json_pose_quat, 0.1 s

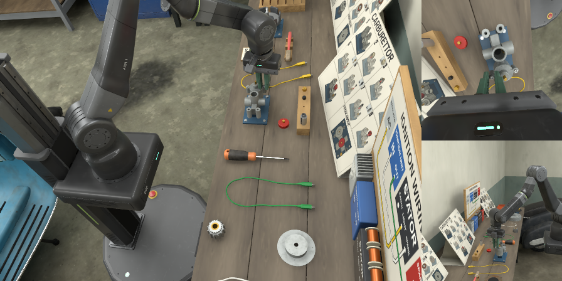R 508 312 917, 0 0 -100, -98 19 0, 12. Base. Camera 635 -521 1732, -25 57 -78, 97 19 -18
{"arm": {"position": [0.508, 0.312, 0.917], "rotation": [0.001, 0.638, -0.770, -0.001], "gripper": 0.012}, "base": [0.000, 0.000, 0.000]}

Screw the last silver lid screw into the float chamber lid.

{"arm": {"position": [0.511, 0.312, 0.917], "rotation": [0.002, 0.787, -0.617, -0.001]}, "base": [0.000, 0.000, -0.001]}
